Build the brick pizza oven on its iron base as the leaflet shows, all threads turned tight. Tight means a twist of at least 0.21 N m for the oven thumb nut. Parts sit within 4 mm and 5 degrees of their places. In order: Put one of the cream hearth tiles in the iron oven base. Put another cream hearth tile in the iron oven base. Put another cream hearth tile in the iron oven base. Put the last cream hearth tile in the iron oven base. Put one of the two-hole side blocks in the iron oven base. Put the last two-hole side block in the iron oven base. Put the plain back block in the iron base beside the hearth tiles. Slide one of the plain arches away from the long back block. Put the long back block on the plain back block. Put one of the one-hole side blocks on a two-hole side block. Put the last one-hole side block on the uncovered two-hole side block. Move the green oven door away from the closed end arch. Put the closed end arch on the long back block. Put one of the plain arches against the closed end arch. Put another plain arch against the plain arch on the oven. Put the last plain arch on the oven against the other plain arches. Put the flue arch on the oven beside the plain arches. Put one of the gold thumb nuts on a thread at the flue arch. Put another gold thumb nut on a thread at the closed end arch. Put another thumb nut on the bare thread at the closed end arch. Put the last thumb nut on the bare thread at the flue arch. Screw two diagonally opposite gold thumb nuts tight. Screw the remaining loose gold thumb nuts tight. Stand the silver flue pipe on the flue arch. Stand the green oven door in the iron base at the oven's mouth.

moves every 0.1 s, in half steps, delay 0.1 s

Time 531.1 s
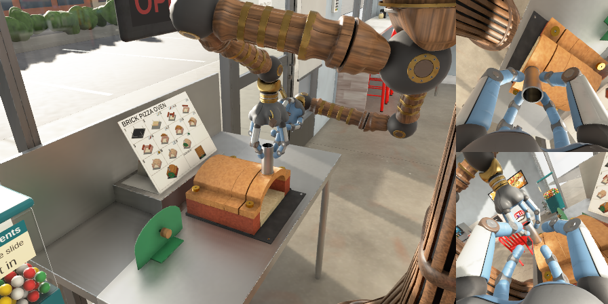C525 R542623572450500414478597513062t500460679i541500679m500541679r460500679e669635583 L529631529499600500431499428049t500534679i535500678m500466679r466500679e484512450

L493438495502500501500e507460479
L484430491503502503500e505458467
L456436481505504509500e493486440
L428452471508508517500e487502423
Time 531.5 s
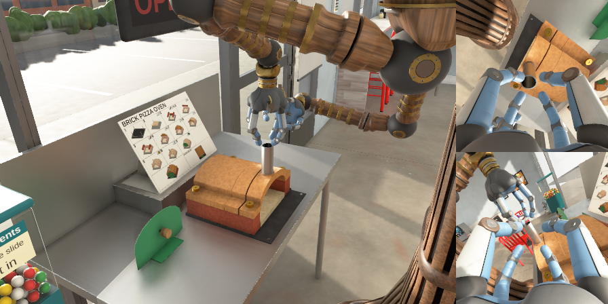C525 R543623572450499414477597512062t500460679i541500679m500541679r460500679e669635582 L526619528497600501430499429049t500534679i535500678m500466679r466500679e485505445

L413474465512510523500e486520416
L409490463512510527500t500498501i498500501m500503500r503500500e490516422
L411500464513512530500t500498499i497500499m500504498r505500498e499498432
L414504467513512532500t500489495i485500494m500516493r517500493
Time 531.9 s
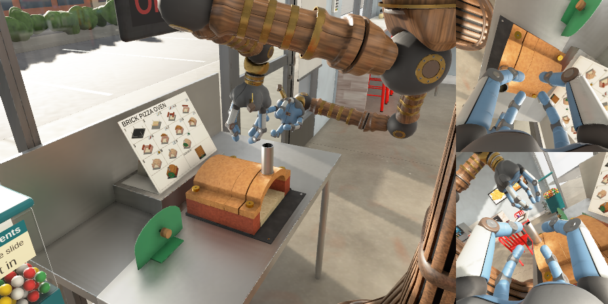C525 R542623571450500414478597513062t500460679i541500679m500541679r460500679e669635583 L506614522480597511425492434047t500533679i534500679m500467679r467500679e483506427

R503498499 L418504469512512533500t500499500i499500500m500501500r501500500
L417506466512512533500t500494498i491500497m500508497r508500497
L415506466512512533500t500504502i505500503m500494503r493500503
L415506466512512533500t500498499i497500499m500503499r503500499e503514447
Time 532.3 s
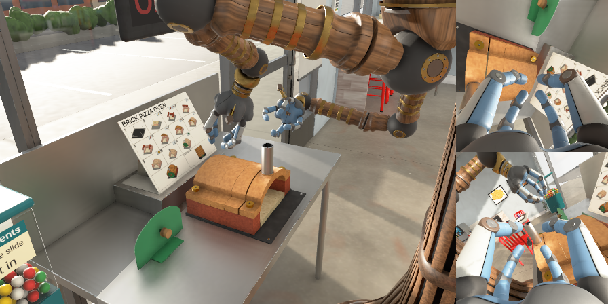C525 R542623572450500414478597513062t500460679i541500679m500541679r460500679e669635583 L484615514457587523423478441033t500527677i526500676m500475676r476500676e484506410

L415506466511510535500t500503502i505500503m500494503r494500503e502520449
L417508466511510535500e502530449
L416508468509510534500
L416508468508510536500
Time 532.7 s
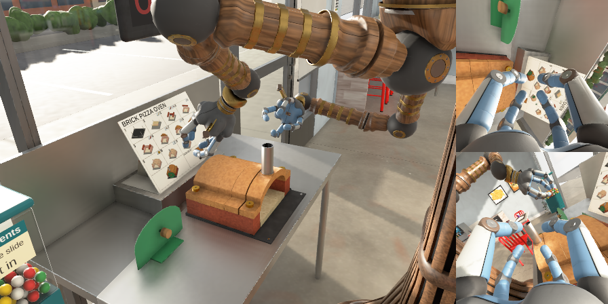C525 R542623571450500414478597513062t500460679i541500679m500541679r460500679e669635583 L464615508439572533426462445041t500530679i530500679m500470679r471500679e485510398

L416508468508508536500
L414508467508508536500
L414510467508508536500
L414512467508506536500e505562459
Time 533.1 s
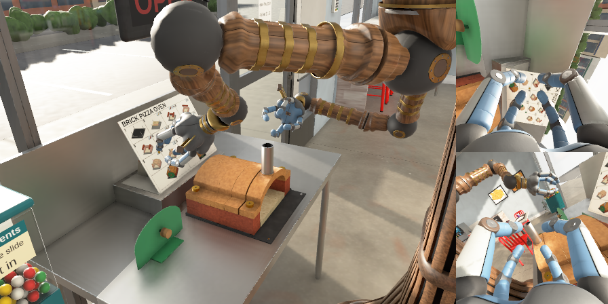C525 R542623571450500414478597513062t500460679i541500679m500541679r460500679e669635583 L447616502426554540433448447041t500530679i530500679m500470679r470500679e485518390

L414516467507506535500
L414526467505506535500
L419546470504504530500
L432566475505502524500e503598493
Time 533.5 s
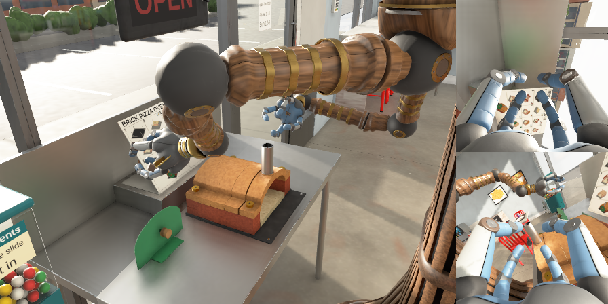C525 R542623571450500414478597513062t500460679i541500679m500541679r460500679e669635583 L425622495416530546447434447041t500530679i531500679m500469679r470500679e487537380

L461582485e502594505
L487590494502500505500e503590514
L503578499e510584502
L506554501e516574494
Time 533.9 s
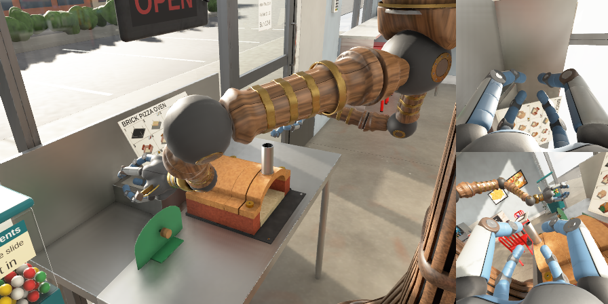C525 R542623571450500414478597513062t500460679i541500679m500541679r460500679e669635583 L419638493415524547451432446041t500530679i531500679m500469679r470500679e488551380

L504526500500500500500e512544492
L503506499
hold
hold
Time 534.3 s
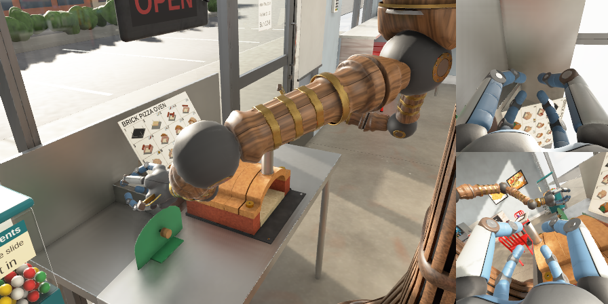C525 R542623571450500414478597513062t500460679i541500679m500541679r460500679e669635583 L419643493415524547451431446041t500530679i531500679m500469679r470500679e491561378

hold
hold
L504498502
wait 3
B497500500
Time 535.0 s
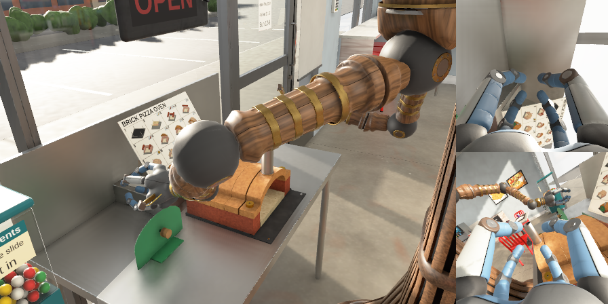C525 R542623571450500414478597513062t500460679i541500679m500541679r460500679e669635583 L419643493415524547451431446041t500530679i531500679m500469679r470500679e491561379

B486500500
B470500500
B457501500
B448501500
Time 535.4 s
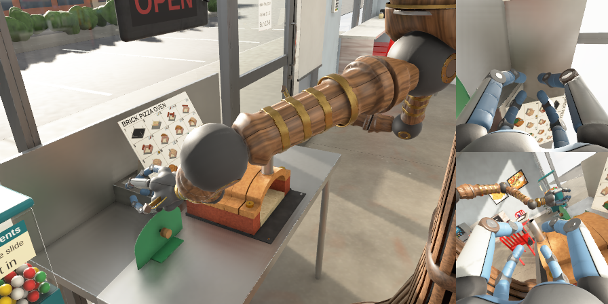C525 R549624568450500413478597512062t500460679i541500679m500541679r460500679e675635579 L426644489415525547450432446041t500530679i531500679m500469679r470500679e496561375

B444500500
B445500500
B452500500
B462500500
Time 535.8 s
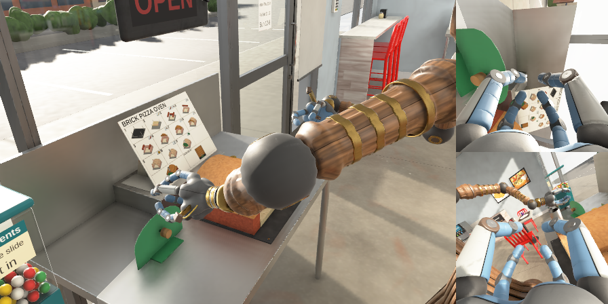C525 R572623554450500414477597513062t500460679i541500679m500541679r460500679e695635567 L448642476415524547451431446041t500530679i531500679m500469679r470500679e517561363

B476500500
B490500500
hold
hold
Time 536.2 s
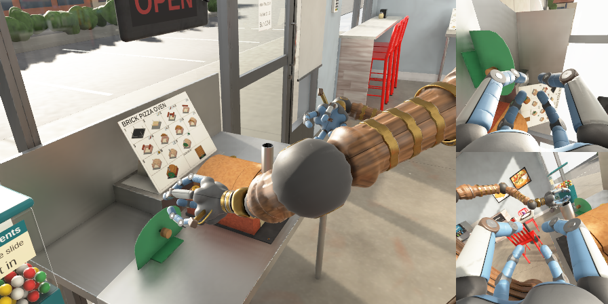C525 R579623550450500414478597513062t500460679i541500679m500541679r460500679e705635562 L456643471415524547451431446041t500530679i531500679m500469679r470500679e527562358

hold
L508492497
hold
hold
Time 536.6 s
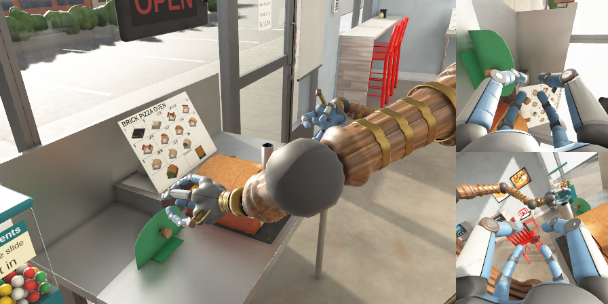C525 R578623550450500414478597513062t500460679i541500679m500541679r460500679e705635561 L455643472415524547451432446041t500530679i531500679m500469679r470500679e526561358

hold
hold
hold
L508510497e510526491
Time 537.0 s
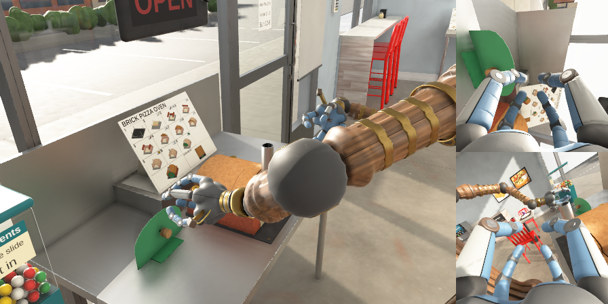C525 R578623550450500414478597513062t500460679i541500679m500541679r460500679e705635561 L455643472415524547451432446041t500530679i531500679m500469679r470500679e527561358

L514524493e523552482
L517542492e523558488
L514554493
L513572495
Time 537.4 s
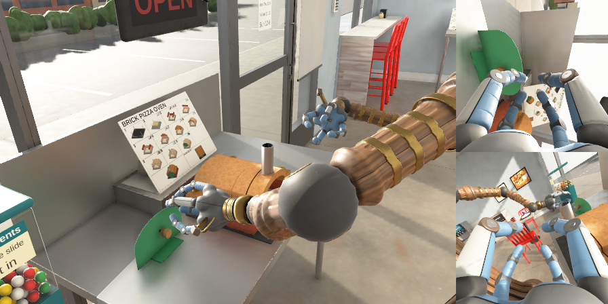C525 R578623550450500414478597513062t500460679i541500679m500541679r460500679e705635562 L458652470415524547451431446041t500530679i531500679m500469679r470500679e531573355

L512584497e536586502
L502584501e537588509
L491574505
L485556509
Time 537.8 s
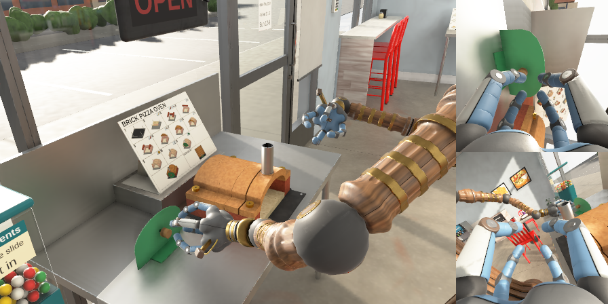C525 R578623550450500414478597513062t500460679i541500679m500541679r460500679e705635562 L458670471415524547451431446041t500530679i531500679m500469679r470500679e537589358

L485536509
L491516505
hold
hold
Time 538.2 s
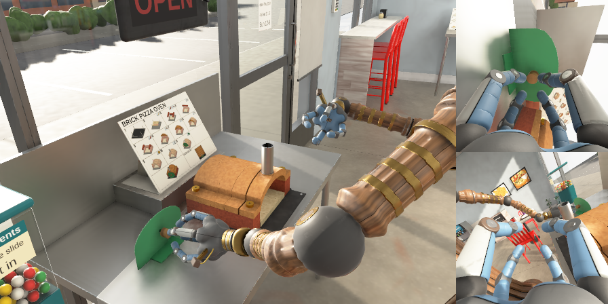C525 R578623550450500414478597513062t500460679i541500679m500541679r460500679e705635562 L455676472415524547451431446041t500530679i531500679m500469679r470500679e538593361

hold
L483504510
L465508520
L462510523
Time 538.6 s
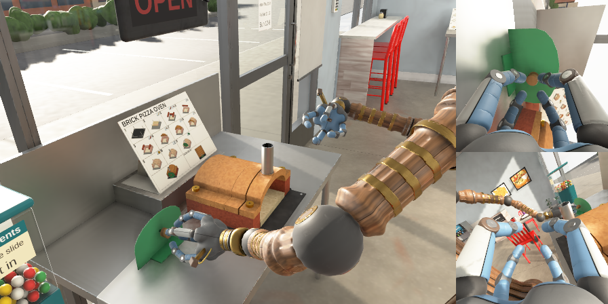C525 R578623550450500414478597513062t500460679i541500679m500541679r460500679e705635561 L453676474415524547451432446041t500530679i531500679m500469679r470500679e537593363

L468508519
L476506516
L480504511
L489502506
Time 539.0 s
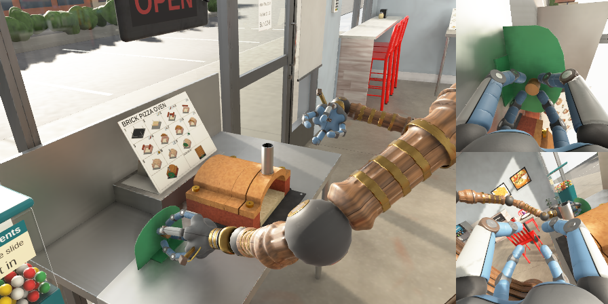C525 R578623550450500414478597513062t500460679i541500679m500541679r460500679e705635561 L445679478415524547451432446041t500530679i531500679m500469679r470500679e536595369

L497498501
hold
Lt500498500i497500500m500502500r503500500
Lt500495500i495500500m500505500r505500500
Li494500500r506500500
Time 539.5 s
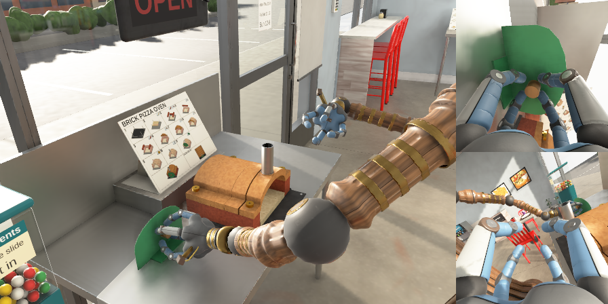C525 R578623550450500414478597513062t500460679i541500679m500541679r460500679e705635561 L444679478415524547451432446041t500530679i530500679m500470679r470500679e535595371

Lt500501500i494500500m500505500r506500500
Lt500501500i494500500m500505500r506500500
Li494500500m500505500r501500499
Li494500500m500505500
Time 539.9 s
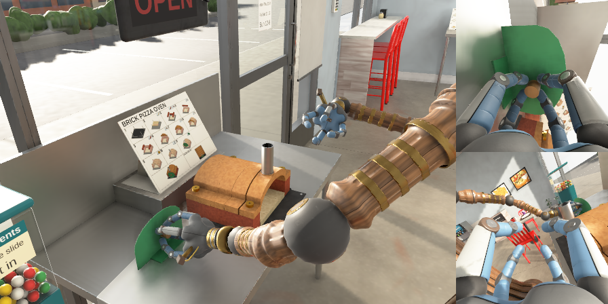C525 R578623550450500414478597513062t500460679i541500679m500541679r460500679e705635561 L444679478415524547451431446033t500529679i522500680m500476679r476500680e535595371

Li499500499m500505500
Lm500505500
Lm500506500
Li498500499m500501499
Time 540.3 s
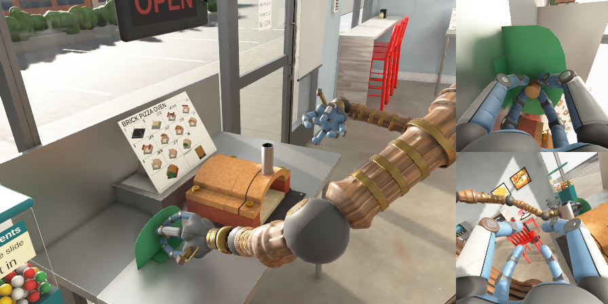C525 R578623550450500414478597513062t500460679i541500679m500541679r460500679e705635561 L444679478415524547451432446028t500529679i521500679m500481680r475500679e535595371

Lt500489495i483500492m500515491r516500492
Lt500479488i470500481m500528480r529501482
Lt500472483i462500472m500538471r538501474
L503494499t500474484
L503482499i463501474m499536473r536502476
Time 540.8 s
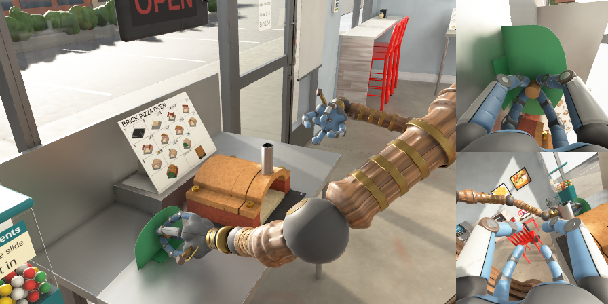C525 R578623550450500414478597513062t500460679i541500679m500541679r460500679e705635561 L444679478415524547451431446023t500526678i519500678m501484678r477499677e535595371

L503466499t500475485e490478493
L503452499e488470488
L506442496e487468484
L514426493e486460477
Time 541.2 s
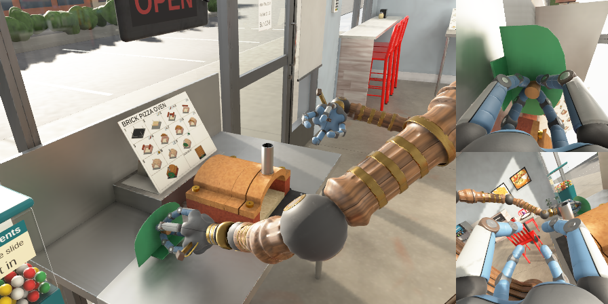C525 R578623550450500414478597513062t500460679i541500679m500541679r460500679e705635561 L444673478415525547450432446022t500525677i519499678m501483678r478498677e533589367

L523416492e488452467
L540416487e495454461
L554420480501502503500e502456455
L569432475e510466452
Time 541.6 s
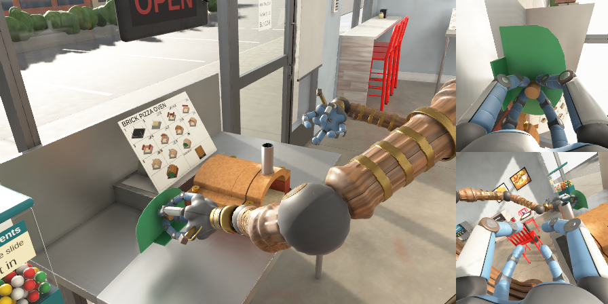C525 R578623550450500414478597513062t500460679i541500679m500541679r460500679e705635561 L449658476415525546450432446022t500525678i519499678m501483678r478498677e532580360

L580448471e516478452
L587462470e522492455
L590472469e525498456
L595484467e528506460
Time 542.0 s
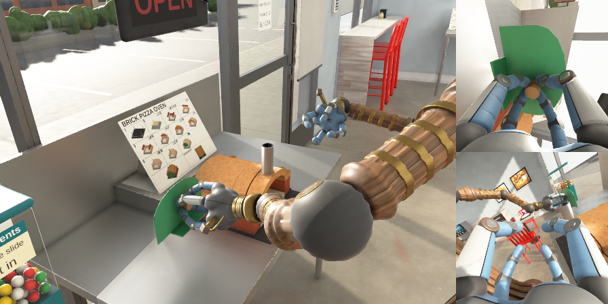C525 R578623550450500414478597513062t500460679i541500679m500541679r460500679e705635561 L468646469415525547450431447022t500526678i518499678m501483678r478498677e537574346

L595490467e529510462
L594494469e530514465
L595496471502502501500e531514468
L597498481
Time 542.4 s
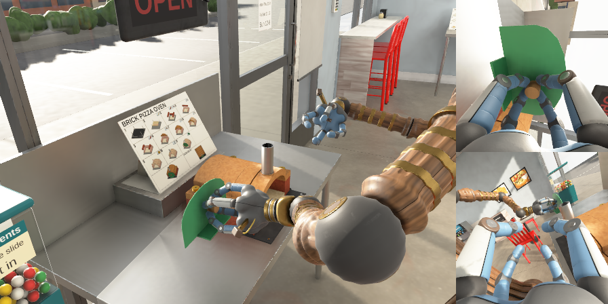C525 R578623550450500414478597513062t500460679i541500679m500541679r460500679e705635562 L486645462415525547450431447022t500526678i518499678m501483678r478498677e542575339

L599496492
L598496510
L597496528r535503476
L588496549
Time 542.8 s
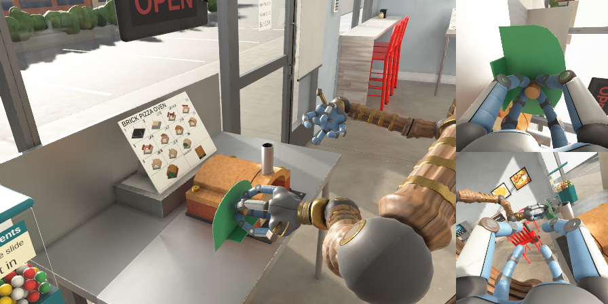C525 R578623550450500414478597513062t500460679i541500679m500541679r460500679e705635562 L507645460416525548450432447022t500526678i518499678m501483678r478498677e548581336

L579496564501502503500
L567498577
L558496584
L550496587
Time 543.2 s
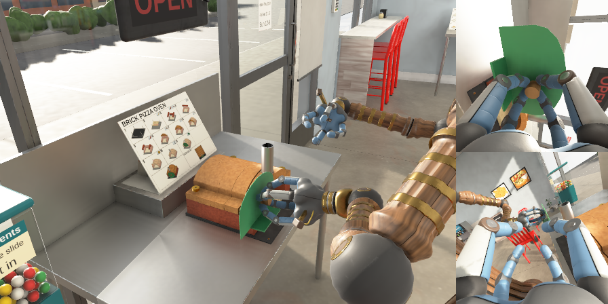C525 R578623550450500414478597513062t500460679i541500679m500541679r460500679e705635562 L525645476416525548450431447022t500526678i518499678m500484678r478499678e548600352

L547498588
L545500587
L544504586
L542514584
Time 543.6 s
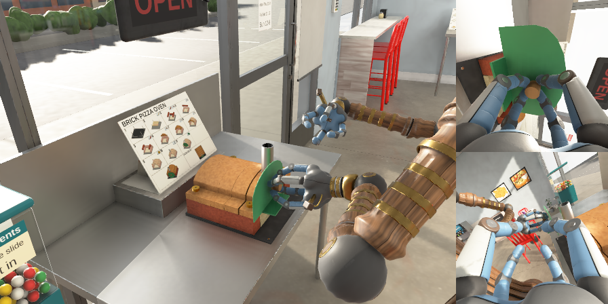C525 R578623550450500414478597513062t500460679i541500679m500541679r460500679e705635562 L534646495416525548450431447022t500526678i518499678m500484678r478499678e551615371

L541524581i463503473r535504476
L538538575502502501500
L535552565e538544560
L527562549e535536545
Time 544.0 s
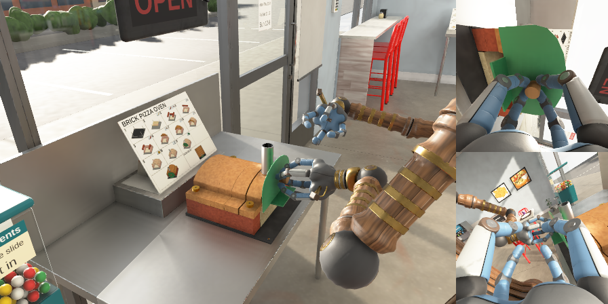C525 R578623550450500414478597513062t500460679i541500679m500541679r460500679e705635562 L542652512416525548450431447022t500526678i518499678m500484678r478499678e556624385

L519564532e527524533
L510556517e518514519
L506544507e511508509
L504536502e507506505
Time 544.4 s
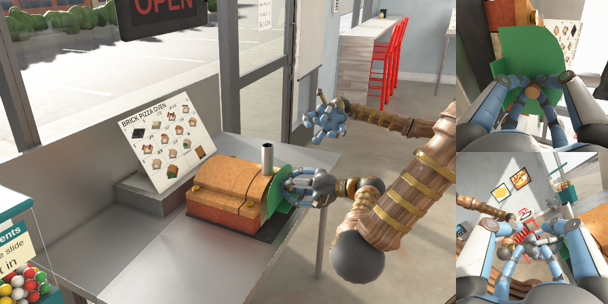C525 R578623550450500414478597513062t500460679i541500679m500541679r460500679e705635562 L546668521416524548450431447022t500526678i518499678m500484678r478499678e564631394

L501526498e505504504
L502512496e502502501
L502500496
hold
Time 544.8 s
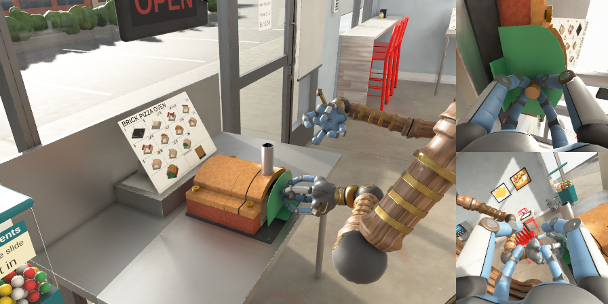C525 R578623550450500414478597513062t500460679i541500679m500541679r460500679e705635562 L546673521416524549450432447022t500526678i518499678m500484678r478499678e565632394

hold
hold
hold
L500494496
hold
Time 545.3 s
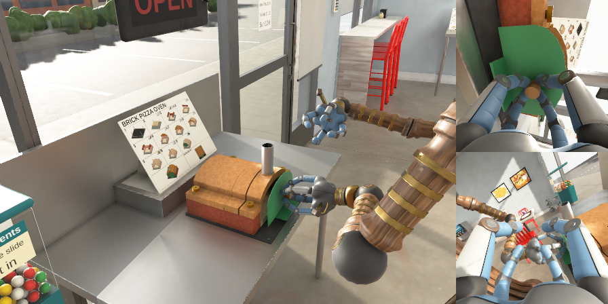C525 R578623550450500414478597513062t500460679i541500679m500541679r460500679e705635562 L546673521416525549449432447022t500526678i518499678m500484678r478499678e565631394

hold
L502496496
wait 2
L499498497500500504500
L497502501
L497502503500502504500i463504473m500536473r535503476
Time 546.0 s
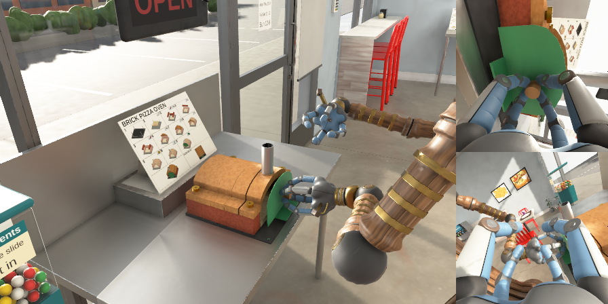C525 R578623550450500414478597513062t500460679i541500679m500541679r460500679e705635562 L546674521416523549450431448022t500526678i518499678m500484678r478499678e565631394

L496502500500502504500
L494502499500500504500
L496502500500500504500
L495504502
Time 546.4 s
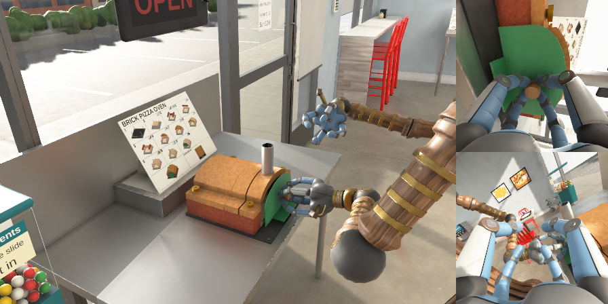C525 R578623550450500414478597513062t500460679i541500679m500541679r460500679e705635562 L544675522416522549452429448022t500526678i518499678m500484678r478499678e564631395

L493506501
L496508500
L498510499t500480489i471503481m500528481r527502483
L499506497t500493497i489501495m500510495r510501496
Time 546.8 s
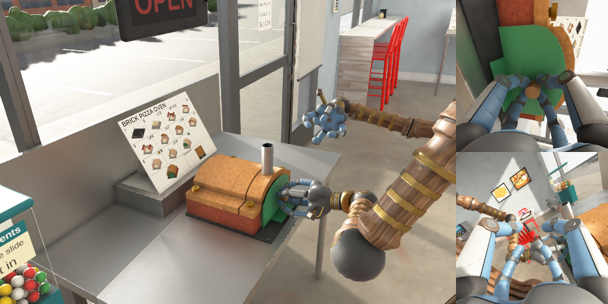C525 R578623550450500414478597513062t500460679i541500679m500541679r460500679e705635562 L543677523416521549452429448022t500526678i518499678m500484678r478499678e565632396

Lt500501500i501500500m500499500r500499500
Li501500500m500499500r499500500
Lt500501499i502500499m500498499r499500499
Lt500501499i502500499m500498499r499500499
